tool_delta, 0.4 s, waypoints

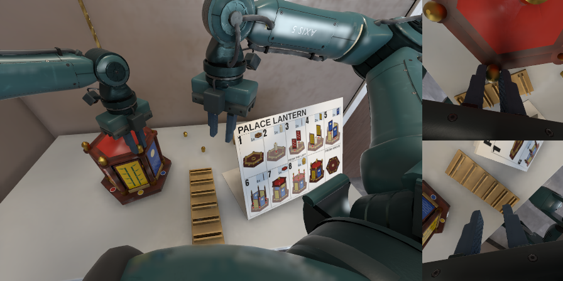R 23 232 277, 1 100 0, 86 -1 -50, 28. L -203 316 322, -1 100 -1, 50 2 86, 18. Base. Head -28 43. Camera 527, 0 68 74, 100 0 0

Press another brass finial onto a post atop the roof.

R500500500 L500500516500500500482 B500500500 E500500
